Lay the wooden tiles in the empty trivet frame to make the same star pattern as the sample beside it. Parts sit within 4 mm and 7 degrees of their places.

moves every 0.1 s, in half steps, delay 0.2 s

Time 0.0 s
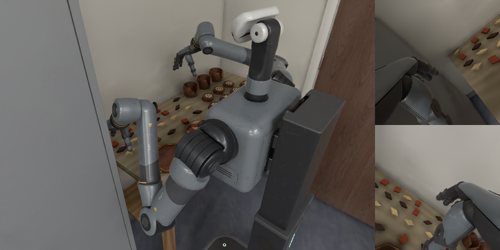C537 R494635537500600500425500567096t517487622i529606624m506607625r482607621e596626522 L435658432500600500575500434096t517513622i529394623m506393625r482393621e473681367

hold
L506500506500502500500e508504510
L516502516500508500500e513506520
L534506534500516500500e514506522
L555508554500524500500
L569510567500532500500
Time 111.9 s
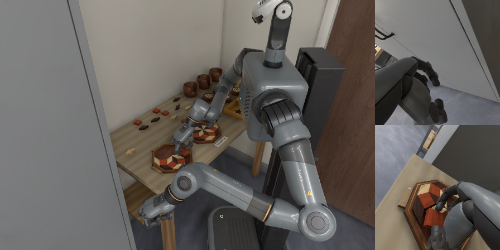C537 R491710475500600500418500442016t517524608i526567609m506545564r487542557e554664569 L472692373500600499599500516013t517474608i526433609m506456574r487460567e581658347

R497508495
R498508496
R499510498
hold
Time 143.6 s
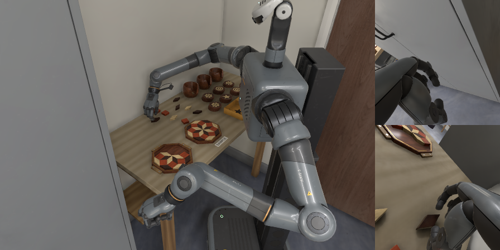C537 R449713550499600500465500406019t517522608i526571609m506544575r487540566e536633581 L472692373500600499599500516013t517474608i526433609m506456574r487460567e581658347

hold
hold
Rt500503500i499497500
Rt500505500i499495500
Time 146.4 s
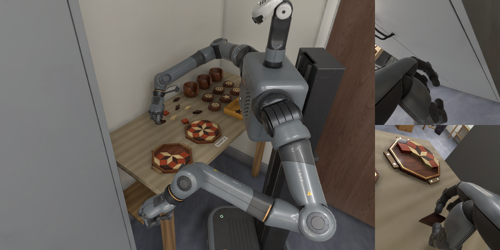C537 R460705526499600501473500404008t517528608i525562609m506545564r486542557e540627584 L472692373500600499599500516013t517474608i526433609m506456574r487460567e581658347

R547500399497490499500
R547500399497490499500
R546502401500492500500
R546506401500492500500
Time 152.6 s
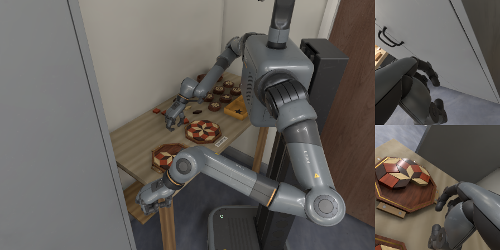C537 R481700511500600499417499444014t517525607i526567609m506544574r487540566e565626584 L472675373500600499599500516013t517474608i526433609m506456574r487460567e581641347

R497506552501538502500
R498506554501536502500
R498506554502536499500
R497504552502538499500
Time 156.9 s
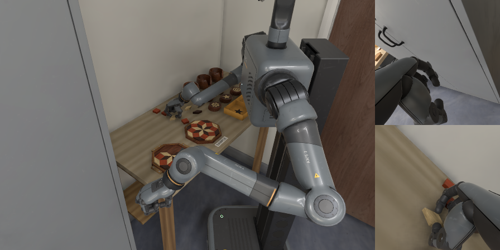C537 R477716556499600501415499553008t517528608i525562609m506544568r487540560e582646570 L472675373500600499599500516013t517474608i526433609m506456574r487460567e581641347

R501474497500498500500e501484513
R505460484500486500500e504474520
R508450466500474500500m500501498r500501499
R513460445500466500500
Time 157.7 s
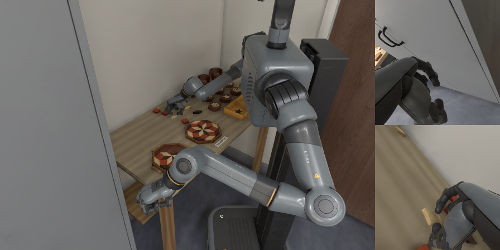C537 R480705543499600501404499528009t517528608i525562609m506545563r487542557e583638576 L472675373500600499599500516013t517474608i526433609m506456574r487460567e581641347

R517500422499464498500
R517500422497464499500
R519500423498464501500
R519498423500464500500
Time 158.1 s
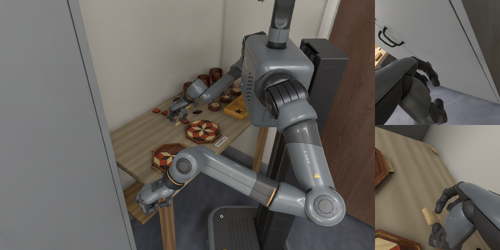C537 R483705526499600501400499502009t517528608i525562609m506545563r487542557e580638577 L472675373500600499599500516013t517474608i526433609m506456574r487460567e581641347

R517500422499464498500
R517502422499464498500
R517502422498464501500
R517504424498464501500
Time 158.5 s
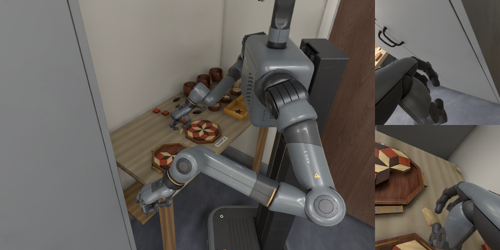C537 R487705511499600501402499478009t517528608i525562609m506545563r487542557e576639576 L472675373500600499599500516013t517474608i526433609m506456574r487460567e581641347

R517506424500466500500
R518512426500466500500e457516487
R516516430499466498500e457516487
R510516449497474499500e468514488
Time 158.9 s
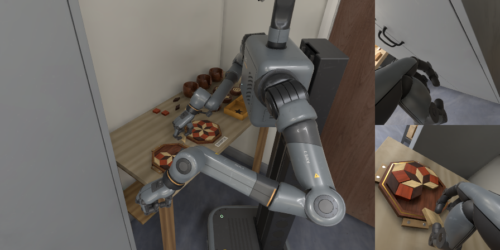C537 R491706492499600501413499450009t517528608i525562609m506545563r487542557e567644573 L472675373500600499599500516013t517474608i526433609m506456574r487460567e581641347

R507512467497484499500
R506504485500492500500
R503500496
hold
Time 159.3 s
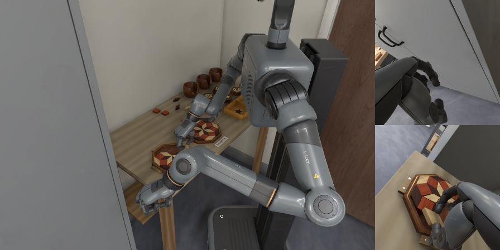C537 R493709482499600500423499436009t517528608i525562609m506545563r487542557e562647571 L472675373500600499599500516013t517474608i526433609m506456574r487460567e581641347

hold
R500504500497500499500
R501510502496502497500
R499512503
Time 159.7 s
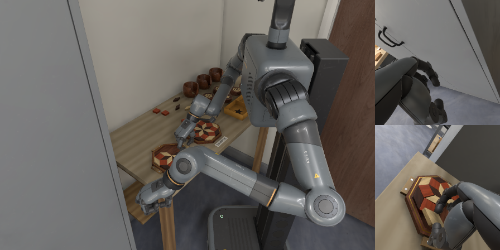C537 R493709482499600500423499436009t517528608i525562609m506545563r487542557e562647571 L472675373500600499599500516013t517474608i526433609m506456574r487460567e581641347

R498512501
R498510496
R497508495
R498508496
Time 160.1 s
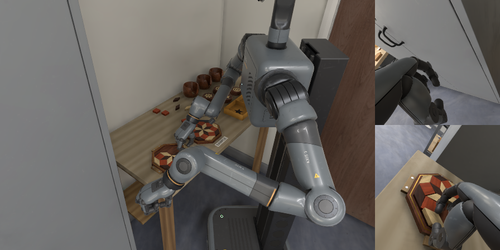C537 R493712482500600499423499437009t517528608i525562609m506545563r487542557e562647571 L472675373500600499599500516013t517474608i526433609m506456574r487460567e581641347

R500508500
R502506499
hold
R502500499
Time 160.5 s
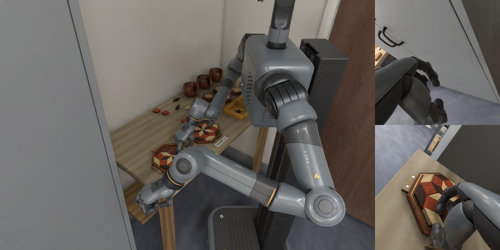C537 R493714481500600499423499437009t517528608i525562609m506545563r487542557e562649570 L472675373500600499599500516013t517474608i526433609m506456574r487460567e581641347

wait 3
Rt501504498i500496498
Rt501500500i500499500
Rt500499500i500501500
Rt500498500i500502500
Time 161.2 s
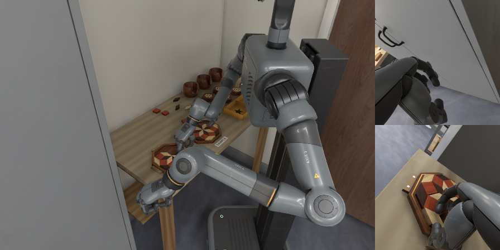C537 R493714481500600499423499437009t517528608i525562609m506545563r487542557e562649570 L472675373500600499599500516013t517474608i526433609m506456574r487460567e581641347

Rt499497500i500503500
Rt500499500i501504500m500499505r500499504
Rm500500506r500499505
Rm500500506r500499505
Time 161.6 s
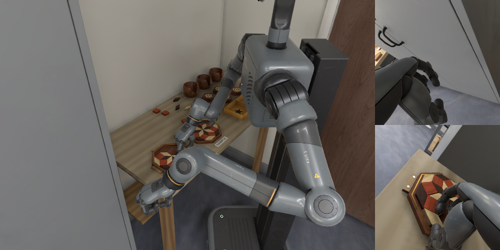C537 R493714481500600499423499437012t517526608i526564609m506545563r487542557e562649570 L472675373500600499599500516013t517474608i526433609m506456574r487460567e581641347

Rm500500506r500499505
Rm500499505r500499505
Rm500499504
hold
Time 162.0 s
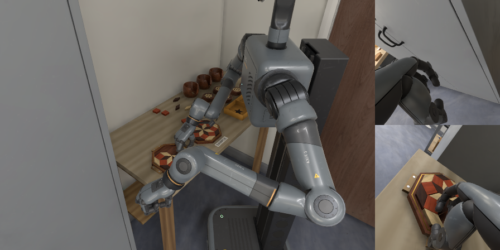C537 R493714481500600499423499437013t517526608i526567609m506544573r487540565e562649570 L472675373500600499599500516013t517474608i526433609m506456574r487460567e581641347

hold
R500486500
R497470504t500497500i500503500
R478458519500498500500t500493501i501506500
R454454537
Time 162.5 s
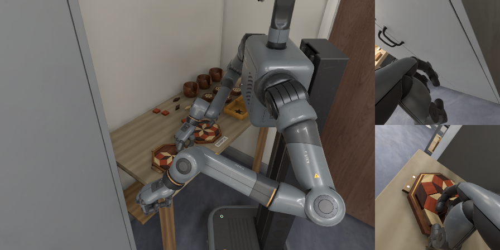C537 R493713481500600499423499437012t517526608i526567609m506544575r487540567e562648570 L472675373500600499599500516013t517474608i526433609m506456574r487460567e581641347

R434470555502498499500t500497500
R423490568t500499499
R420500578500498500500
R425500583
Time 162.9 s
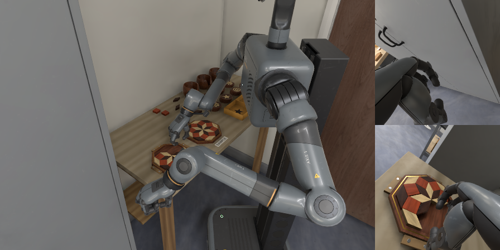C537 R482704490500600500424500435021t517520608i526572609m506544575r487540567e554638577 L472675373500600499599500516013t517474608i526433609m506456574r487460567e581641347

R432500588500498500500
R437500592
R440502595500498500500
R447502595500498500500
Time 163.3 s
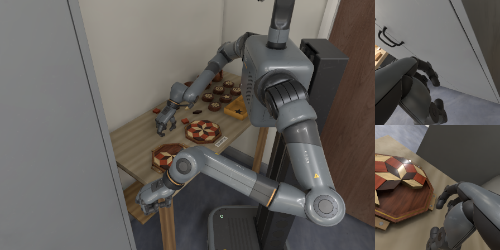C537 R468704506500600499424500435022t517520607i526573609m506544575r487540567e549629580 L472675373500600499599500516013t517474608i526433609m506456574r487460567e581641347

R453502601500498500500
R460500605500498500500
R467502605500498500500
R472502607500498500500
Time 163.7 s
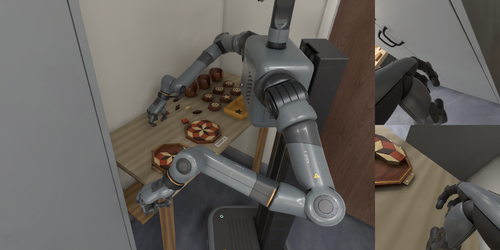C537 R456704527500600499425500433022t517520607i526573609m506544575r487540567e544618583 L472675373500600499599500516013t517474608i526433609m506456574r487460567e581641347

R479502607500498500500
R484504607
R490510602500496500500
R494514592e492514493
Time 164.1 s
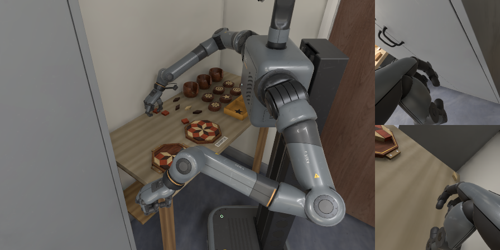C537 R450705551500600499426499432022t517520607i526573609m506544575r487540567e543614584 L472675373500600499599500516013t517474608i526433609m506456574r487460567e581641347

R499514569
R501508543
R502504520
hold
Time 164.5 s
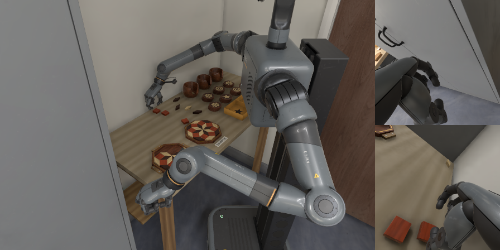C537 R448707572500600499427499431022t517520607i526573609m506544575r487540567e542618582 L472675373500600499599500516013t517474608i526433609m506456574r487460567e581641347

hold
hold
R502508499
R503516496
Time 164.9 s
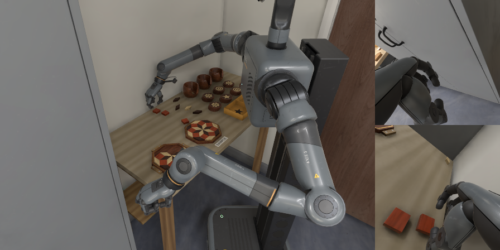C537 R449707573500600499427499431022t517520607i526573609m506544575r487540567e542618582 L472675373500600499599500516013t517474608i526433609m506456574r487460567e581641347

R503528496503500501500
R502534499
R502532499
R500520500
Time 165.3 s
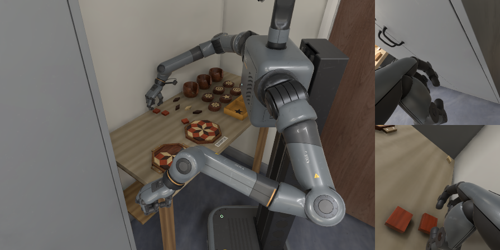C537 R449712572499600500427500431022t517520607i526573609m506544575r487540567e541621581 L472675373500600499599500516013t517474608i526433609m506456574r487460567e581641347

R501510497
R502502499
hold
Rt500503500i500497500
